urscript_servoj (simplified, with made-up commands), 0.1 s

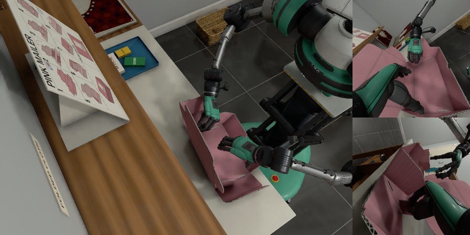R joints 17 51 -36 114 62 -31 -67, 483 -122 842, 67 7 -74, 4 99 13, 0, tips 9 36 124, 20 48 125, 8 48 126, -12 49 121, -29 50 109. L joints 36 30 -27 107 71 -81 -41, 468 69 936, 9 -11 -99, -17 98 -13, 96, tips 15 9 124, 21 -101 126, 4 -104 126, -12 -103 121, -28 -102 103. Torso joints 275. Base. Camera 876 307 1884, -27 -43 -86, -86 52 1
right: servoj([0.2901, 0.8984, -0.6277, 1.9944, 1.0749, -0.5433, -1.1665])
right: rq_move(255)
right: set_thumb([0.009, 0.036, 0.124])
right: set_index([0.020, 0.048, 0.125])
right: set_middle([0.008, 0.048, 0.126])
right: set_ring([-0.012, 0.049, 0.121])
right: set_little([-0.029, 0.050, 0.109])
left: servoj([0.6263, 0.5248, -0.4730, 1.8617, 1.2322, -1.4173, -0.7080])
left: rq_move(0)
left: set_thumb([0.015, 0.009, 0.124])
left: set_index([0.021, -0.101, 0.126])
left: set_middle([0.004, -0.104, 0.126])
left: set_ring([-0.012, -0.103, 0.121])
left: set_little([-0.028, -0.102, 0.103])
set_torso([0.275])
set_base([0.000, 0.000, 0.0000])

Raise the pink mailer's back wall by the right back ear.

right: servoj([0.2925, 0.8957, -0.6351, 1.9804, 1.0908, -0.5453, -1.1751])
right: set_thumb([0.021, 0.073, 0.105])
right: set_index([0.019, 0.034, 0.119])
right: set_middle([0.006, 0.036, 0.119])
right: set_ring([-0.012, 0.044, 0.118])
right: set_little([-0.027, 0.048, 0.108])
left: servoj([0.5051, 0.6441, -0.2956, 1.9756, 1.2719, -1.3898, -0.5103])
left: set_thumb([0.016, 0.009, 0.124])
left: set_index([0.021, -0.103, 0.125])
left: set_middle([0.004, -0.103, 0.126])
